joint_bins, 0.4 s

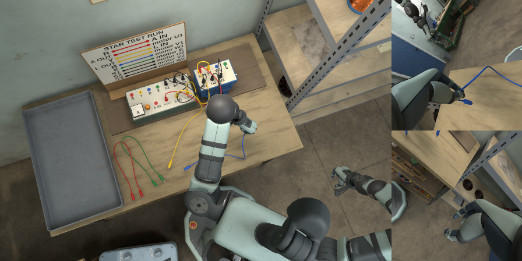R joints 142 36 6 129 18 1 -54, 382 -257 971, -29 -16 -94, 80 49 -33, 17, tips 12 19 104, 13 60 105, 6 36 62, -8 34 55. L joints 128 11 -10 113 -40 -17 -91, 415 162 959, 1 0 -100, -7 100 0, 0, tips 11 -36 104, 14 -42 105, 6 -38 52, -8 -36 47. Torso joints 814. Base. Camera 39 218 2268, 21 11 -97, 44 -90 0

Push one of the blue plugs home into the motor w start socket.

128 128 128 128 128 128 128 52 128 128 128 128 128 128 128 128 128 128 128 128 104 138 124 114 125 131 114 0 128 128 128 128 128 128 128 128 128 128 128 128 128 128 128 128
